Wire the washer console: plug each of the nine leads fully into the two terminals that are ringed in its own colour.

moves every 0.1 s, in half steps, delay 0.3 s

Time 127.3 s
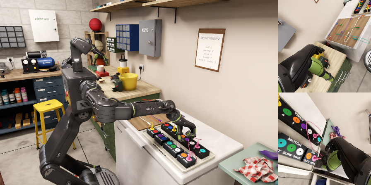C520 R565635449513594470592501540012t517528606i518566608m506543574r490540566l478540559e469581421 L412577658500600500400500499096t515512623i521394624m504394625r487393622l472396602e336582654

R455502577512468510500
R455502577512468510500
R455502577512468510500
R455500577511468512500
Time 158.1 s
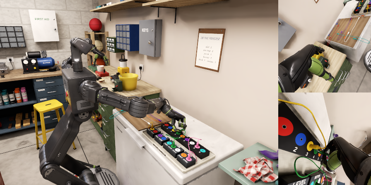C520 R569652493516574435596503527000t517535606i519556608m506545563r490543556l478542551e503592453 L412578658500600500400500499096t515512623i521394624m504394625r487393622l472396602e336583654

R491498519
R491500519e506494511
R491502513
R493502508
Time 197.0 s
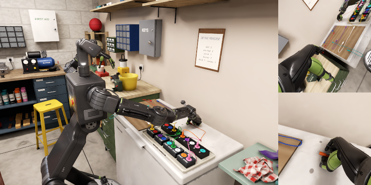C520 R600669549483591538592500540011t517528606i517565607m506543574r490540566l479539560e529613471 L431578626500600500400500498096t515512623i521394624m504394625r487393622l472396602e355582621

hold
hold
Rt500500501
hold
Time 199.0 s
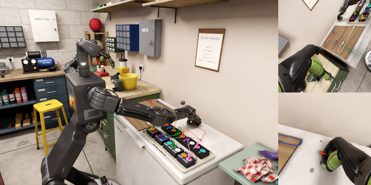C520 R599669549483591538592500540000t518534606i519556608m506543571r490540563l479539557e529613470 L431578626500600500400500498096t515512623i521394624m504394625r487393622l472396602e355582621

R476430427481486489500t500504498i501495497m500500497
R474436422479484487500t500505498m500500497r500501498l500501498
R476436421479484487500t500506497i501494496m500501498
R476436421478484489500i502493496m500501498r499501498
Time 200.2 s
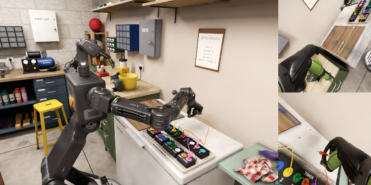C520 R587632506504600499577497564001t518534606i519556608m507545563r490542556l478542551e526593426 L431578626500600500400500498096t515512623i521394624m504394625r487393622l472396602e355582620

R469500402484484481500
R469500402484484481500t500507497
R467500403484484481500t500504498i501495497
R467502403486486480500t500503499i501496498m500500501
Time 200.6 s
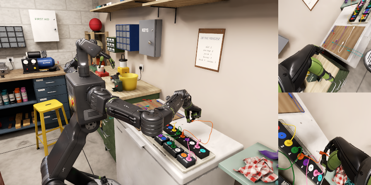C520 R581631485519597487568497573001t518534606i519556608m507545563r490542556l478542551e515589409 L431578626500600500400500498096t515512623i521394624m504394625r487393622l472396602e355582621

R469510404484486478500r500500501l500500501
R471524411484484478500m500499502
R478546434487486481500
R484564454491490487500
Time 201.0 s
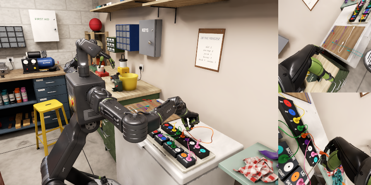C520 R575631463536591479559495581001t518534606i519556608m507545563r490542556l478542551e498585393 L431577626500600500400500498096t515512623i521394624m504394625r487393622l472396602e355582621

R491562474495494493500e485502493
R496548486
R500530494
R498518496500500500500
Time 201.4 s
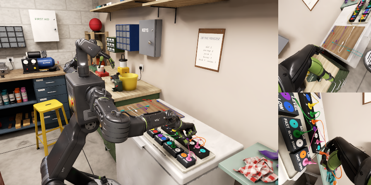C520 R571640447550583475550496587001t518534607i519556608m507544565r490542557l478542552e484580386 L431577626500600500400500498096t515512623i521394624m504394625r487393622l472396602e355582621

R500508497
hold
hold
hold
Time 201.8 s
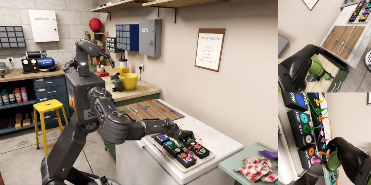C520 R570648445552582475549496587001t518534607i519556608m507544565r490542557l478542552e484581386 L431577626500600500400500498096t515512623i521394624m504394625r487393622l472396602e355582621

hold
hold
R500500503
hold
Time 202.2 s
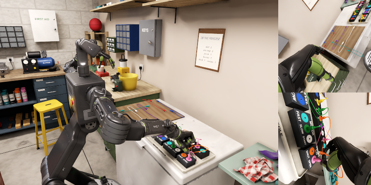C520 R570648445552582475549496587001t518534607i519556608m507544565r490542557l478542552e484581386 L431577626500600500400500498096t515512623i521394624m504394625r487393622l472396602e355582621

hold
hold
R492506501
R484510500
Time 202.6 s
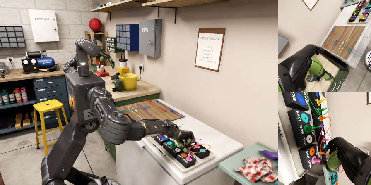C520 R570648445552582475549496587001t518534607i519556608m507544565r490542557l478542552e484581386 L431577626500600500400500498096t515512623i521394624m504394625r487393622l472396602e355582621

R489512498
R496510499
R504510501
R510508501
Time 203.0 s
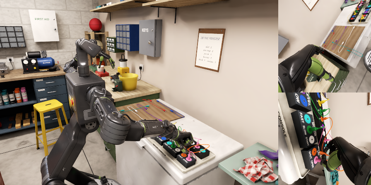C520 R568650445552582475549496587001t518534607i519556608m507544565r490542557l478542552e484581386 L431577626500600500400500498096t515512623i521394624m504394625r487393622l472396602e355582621

R510508501
R506508502
R502504504
R496498505t501505498r500500501
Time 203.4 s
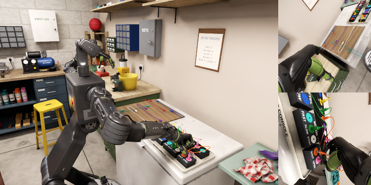C520 R569652445552582475549496587001t518534607i519556608m507544565r490542557l478542552e485582386 L431577626500600500400500498096t515512623i521394624m504394625r487393622l472396602e355582621

R488496505t501506497i501494497r500501500
R485496505t501507497m500501499
R483498507t501508496i501493496m500501498r500501499l500500499
R483500507t502508496r500500499
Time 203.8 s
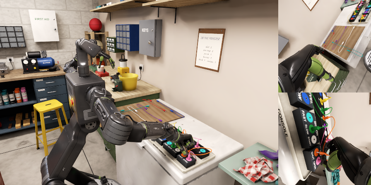C520 R569653446552582475549496587001t517534607i519556608m507544565r490542558l478542552e486582387 L431577626500600500400500498096t515512623i521394624m504394625r487393622l472396602e355582621

R488502505t502509496i501491495
R493502502i502491495r500500499
hold
hold
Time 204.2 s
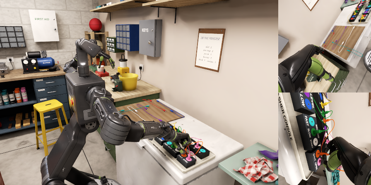C520 R566652447552582475549496587001t517534606i518556609m507545563r490543557l478542551e484582386 L431577626500600500400500498096t515512623i521394624m504394625r487393622l472396602e355582621

hold
hold
R497502500
R496504499t502512494i502488493
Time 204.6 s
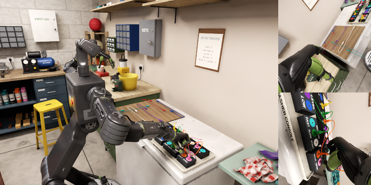C520 R565653447552582475549496587001t517534606i519556609m507545563r490543556l478542551e484582386 L431577626500600500400500498096t515512623i521394624m504394625r487393622l472396602e355582621

R496506499t502513493i502487492
R497510497
R498510499t503514493
R498510499
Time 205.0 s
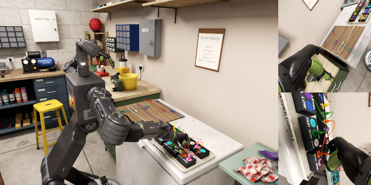C520 R565653447552582475549496587001t517535606i518556609m507545563r490543556l478542551e484582386 L431577626500600500400500498096t515512623i521394624m504394625r487393622l472396602e355582621

R500510497
hold
hold
hold
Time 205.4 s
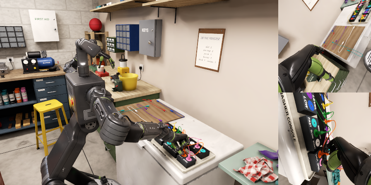C520 R565654447552582475549495587001t516535606i519556609m507545563r490543556l478542551e484582386 L431577626500600500400500498096t515512623i521394624m504394625r487393622l472396602e355582621

R500502500t503513493
R500496500500500503500t502509495i502492494m500499503r500499502l501500501
R501490498502496513500t501502498i500500497m500498507r500499504l501498503
R505484497504494522500t501498500i499505499m500499507r500498508l501497508
R508476497507494525500t501497500i499505499m500500507r500499505
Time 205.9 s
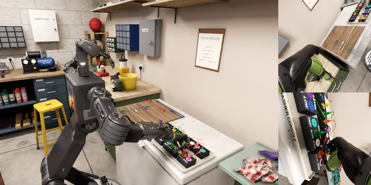C520 R565654447552582475549496587001t516535606i519556609m507545563r490543556l478542551e484582386 L431577626500600500400500498096t515512623i521394624m504394625r487393622l472396602e355582621

R508474497509494526500t500496501i499505500m500501507
R507480498507494522500t500498501i500502500m500500504r500500502
R504490501505496512500r500499503e509496505
R502496501i500499500r500500502e502490501
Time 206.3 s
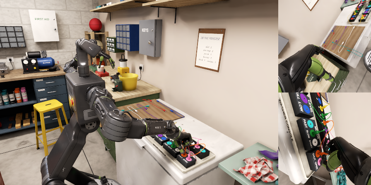C520 R565651447539590481546499589004t518533606i518561608m507543571r490541563l479538558e485579387 L431577626500600500400500498096t515512623i521394624m504394625r487393622l472396602e355582621

Rr500500501e500496500
hold
hold
hold
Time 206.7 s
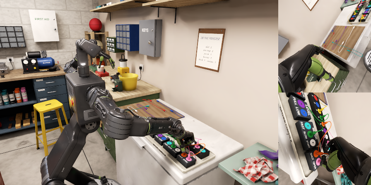C520 R566649447532593484543500590006t518532607i518562608m507543574r490541566l479539559e487578388 L431577626500600500400500498096t515512623i521394624m504394625r487393622l472396602e355582621

hold
Rt500505499i501495500
R499502502
R499504502i501495500
Rt500502500i500495500
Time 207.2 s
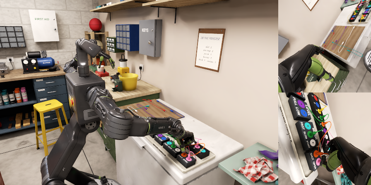C520 R566649447532593484543500590006t518532607i518562608m507543574r490541566l479539559e486578387 L431577626500600500400500498096t515512623i521394624m504394625r487393622l472396602e355582621

R500502500i500495500
Rt500501500i500495500
R498504499t500498500i500499500
R498512499t500504498i501495497m500500499r500500499
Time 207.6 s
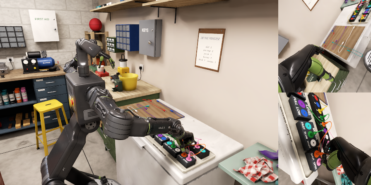C520 R566650447532593484543500590000t518537606i519555608m507543574r490541566l479539559e487578388 L431577626500600500400500498096t515512623i521394624m504394625r487393622l472396602e355582621

R498520499t501510495i502490494m500500497r500500497l501501498
R498528499t501508497i501493497
R500534497m500500497r500500497l501500497
R503534497t501508496i501492496m500500497r500500497l500500498
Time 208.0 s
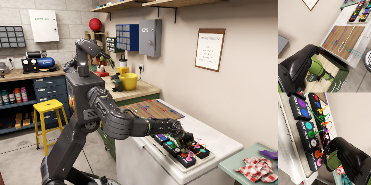C520 R566651447533593485543500590000t517535606i519553607m507543574r490541565l479539559e487578388 L431577626500600500400500498096t515512623i521394624m504394625r487393622l472396602e355582621

R501538496499500504500t502509496m500500497l500500498
R501540496499500507500
R500542494498500509500t502510496i502490496m500500498r499501498l500501499
R501542493495500509500
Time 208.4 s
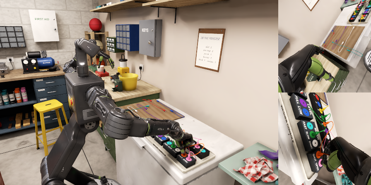C520 R565652447534593485544499590000t516535605i519553607m507544570r490541561l479539556e488578388 L430577626500600500400500498096t515512623i521394624m504394625r487393622l472396602e355582621

R501542493493500508500t503511496i502489496m500501498l500501499
hold
R500542494t502513496i502488496m500500498r500501499l500501498
hold
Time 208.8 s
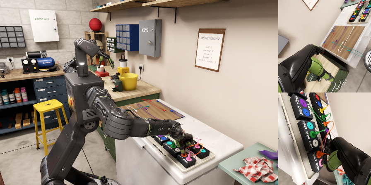C520 R565653447531594484544501590000t516535604i519554606m507544567r490541559l479540554e488579388 L430578626500600500400500498096t515512623i521394624m504394625r487393622l472396602e356582621

Rt503514495i503487495m500500498r500501498
hold
Rt503515494i503486494
Li499500500m500508500r500503501
Rt503516493i503485493m500500499r500501499l500500499 Li497500500m500530494r500525500l501510505
Li495500500m501553474r501555484l504540505
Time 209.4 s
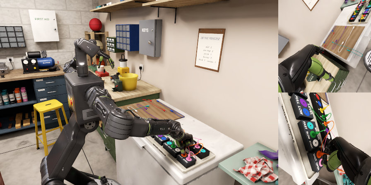C520 R565653447531594484544501590000t516535604i519554605m507544564r490542557l478541552e489579388 L430578626500600500400500498096t515512623i521394624m504394625r487393622l472396602e356582621

Li495500500m502551453r502559458l507562483
Lm502530457r502538446l506552457
Lr501512463l503524456
Lr501501485l500502474
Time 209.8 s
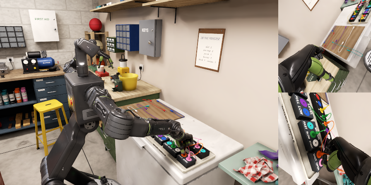C520 R565653447531594484544501590000t516535604i519554605m507544563r490543557l478541551e489579388 L430578626500600500400500498080t515512623i517395624m505438609r488436614l474423610e356582621

Lm500500498r500499497l500499493
Lr500500498l501500498
R500538494t503516494i503485494m500501499r500500499 L510500498t500495502i500510502l501500498
R500518494t503511497i502491497m500500502r500499501l501500501 L518510497499492502500t500488501i500517498
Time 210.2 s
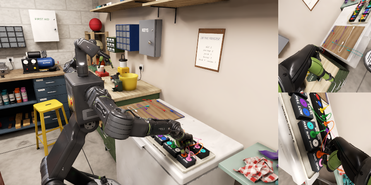C520 R565653447531594484544501590000t516535604i519554605m507544563r490543557l478541551e489579388 L430578626500600500400500498072t515512623i515395624m506457575r490460568l478461562e356582621

R500496494496500505500t502501501i500502501m499499507r500496504l501498503 L530522496497482500500i500516497
R501484496t501494501i498511501m499500508r500498508l501498507 L541532496494474498500t500489499i500513488l500500499
R498474499t500491501i495513501m500500506r500499507 L544542495493468496500t500490494i501512485
R485464508m500500505 L542546497493466496500t500488487i501510488
R469454518t500497500i499503500r500500502l500500502 L544548498494466498500t500489484i501510494
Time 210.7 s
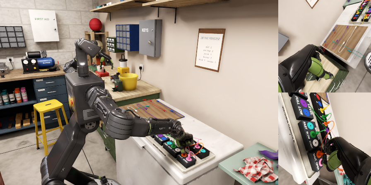C520 R565652447529594482543503590000t517536606i522553607m507544566r490542558l478541552e488579388 L434580626500600499400500492053t515502624i515411623m506456574r490460566l479461560e355582621

R463432521502500504500r500500502 L547548498493464496500t501489488i501509499
R465410522505502507500 L548548496493464496500t501488494i501506500
R464400517506502511500e475498492 L548546496495466496500t501489498i501505500
R465398510508502512500 L548546496495466496500i500501499
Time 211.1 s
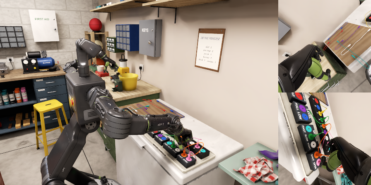C520 R562645448529594482544504590012t517528606i518566608m506544573r490541565l479539559e485577387 L444590625502600494406500467032t516487613i516425608m506456574r490460566l479461560e355582621

R464398506509502513500 L548546496494464495500t500497498i501507497m500500499r500500499l500500499
R462400504509502513500 L546546495494464495500t500502500i500502500m499500500r501500500l501500500
R461400503508502515500 L546548495495464493500t500499500m500500501
R461400503508504515500 L546548495495464493500t500498500i500502500m500500501
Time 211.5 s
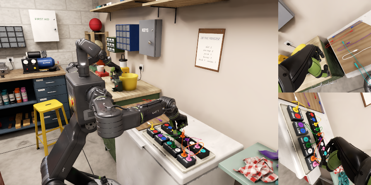C520 R554624452523596486545503589012t518528606i518566607m506544574r490541566l478539559e479575385 L454600624507599490417500444015t517475607i517433608m506456574r490460566l479461560e361583624

R459400504509504513500 L546546495497466492500t501488496i502511495m500500497r499499498l500499498
R461402503509502513500 L548546496497466492500t501498500i500499500m500499500r499500500l499500500
R463408503509502513500 L546548495495464493500m500500501
R468418504508502512500 L546548495497464495500m500500502l500500501e568520516
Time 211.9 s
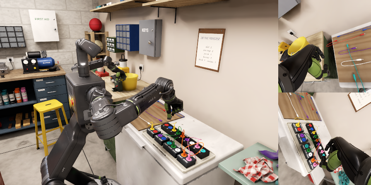C520 R544603453513599492546501589012t518528606i518566607m506544574r490541566l478539559e477575384 L465611622515598488436501424012t517473606i518435608m506457574r491460566l479461560e370585628

R475436502505502510500 L546546495498464493500
R482454503503502508500 L546544495497464492500
R487472502 L546548492497466492500
R493484502502500501500 L546548495499466492500
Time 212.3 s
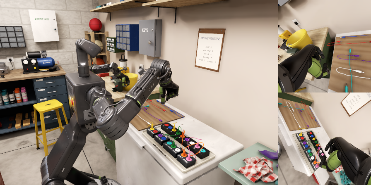C520 R536583453504600498548500588012t518528606i518566607m506544574r490541566l478539559e483576386 L476622621522597490458501409010t518471606i518435607m506456574r490460566l478461559e384590632

R496492499502500501500 L545546494501464493500
R497496500 L545546494501464493500
L545546494501466493500
L545546494502466491500
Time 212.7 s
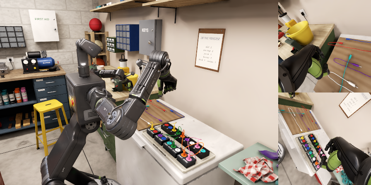C520 R533576454501600500548500588012t518528606i518566607m506544574r490541566l478539559e489578389 L487632620530595495483501401011t518471606i518434608m506457574r490460566l479461560e400597633

L545548494501466490500
L546548492501466490500e569530469
Re503504500 L552552492501466493500
L556556493501470493500
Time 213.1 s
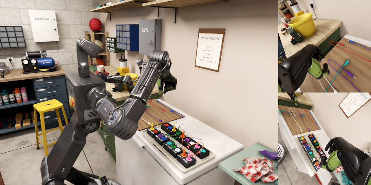C520 R533576454500600500548500588012t518528606i518566607m506544574r490541566l478539559e489578389 L498642619535594505510501400011t518471606i518434608m506457574r490460566l479461560e416605629

R497498500 L553554493501480496500
L544542495503490497500
L528528498
L516516500
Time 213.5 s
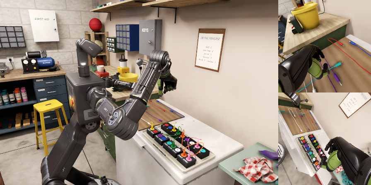C520 R533576454500600501548500588012t518528606i518566607m506544574r490541566l478539559e490579389 L510654618538591514534500406011t518471606i518434608m506457574r490460566l479461560e432612621

L504506501498500499500
L500500500
hold
hold
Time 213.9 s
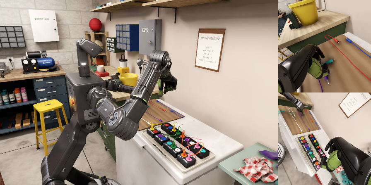C520 R533576454500600500548500588012t518528606i518566607m506544574r490541566l478539559e490579389 L517662617538591517539501408011t518471606i518434608m506457574r490460566l479461560e438616615

hold
hold
R493496502 L496498505
hold
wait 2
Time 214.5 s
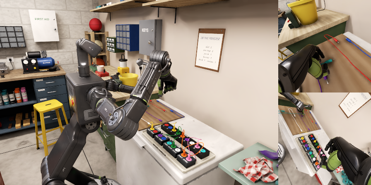C520 R533576454500600500548500588012t518528606i518566607m506544574r490541566l478539559e490579389 L518662617538591516539500408011t518471606i518434608m506457574r490460566l479461560e439616615

L500502503
L503508505
L505514507500502500500
L505516507
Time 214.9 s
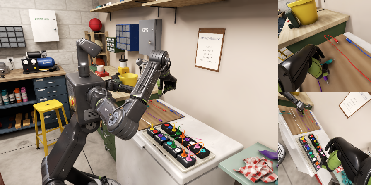C520 R532576454500600500548500588012t518528606i518566607m506544574r490541566l478539559e490579389 L517662618539591516539500408011t518471606i518434608m506457574r490460566l479461560e438616615

L502516504
L499514502
L497510500
L497506500
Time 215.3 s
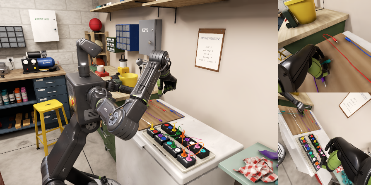C520 R532576454500600500548500588012t518528606i518566607m506544574r490541566l478539559e490579389 L519665619539591516538500407011t518471606i518434608m506457574r490460566l479461560e439617615

hold
hold
hold
L499498502
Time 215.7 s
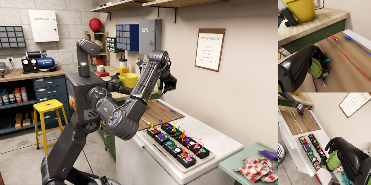C520 R532576454500600500548500588012t518528606i518566607m506544574r490541566l478539559e490579389 L519668619539591516538500407011t518471606i518434608m506457574r490460566l479461560e439618614

L499502502
L497504500
L497506500
L497498500t499501500
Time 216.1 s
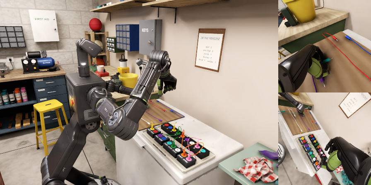C520 R532576454500600500548500588012t518528606i518566607m506544574r490541566l478539559e490579389 L519668619539591516538500407011t518471606i518434608m506457574r490460566l479461560e439618614

Lt499501501
hold
hold
hold
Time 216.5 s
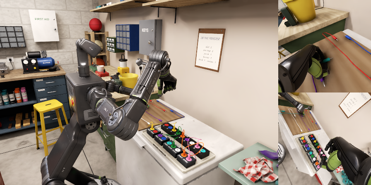C520 R532576454500600501548500588012t518528606i518566607m506544574r490541566l478539559e490579389 L519668619539591516538500407011t518471606i518434608m506457574r490460566l479461560e439618614

hold
L497498503t500495500i500505500
L497498503501500498500
Li500505500
L499498502i500505500
Lt500499500i501505500
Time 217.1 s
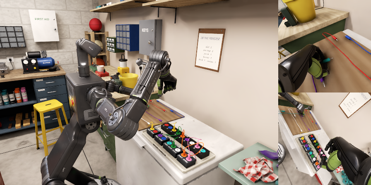C520 R532576454500600500548500588012t518528606i518566607m506544574r490541566l478539559e490579389 L519668619539591516538500407008t517470606i518436608m506457574r490460566l479461560e439618614

Lt500499500i501505500
Lt500501500i500501500
Lt500498498i500502498m500500499r500500499l500500499
L497498500t501495497i501505497m500500497r500500497l501500497
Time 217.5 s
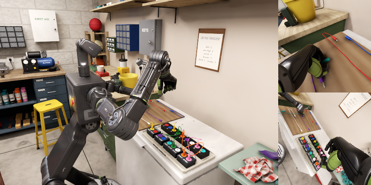C520 R532576454500600500548500588012t518528606i518566607m506544574r490541566l478539559e490579389 L519668619539591516538500407002t517467607i518442608m506457574r490460566l479461560e439618614

Lt501493496i501506496
Lm500500497r500500497
L497492500t501493498i501507497m500500497r500500497l501500498
L498474499m500500497l501500498
